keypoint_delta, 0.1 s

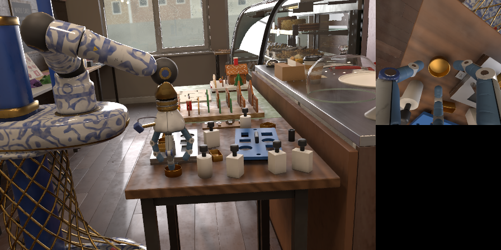R -71 364 926, 0 100 1, 3 -1 100, 65, tips 0 -40 147, 35 20 146, -35 20 146. Base. Camera 411, -2 27 96, 100 7 0

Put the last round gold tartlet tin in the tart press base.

R500500501502500494502501503t500500500i500500500m500500500 B500500500
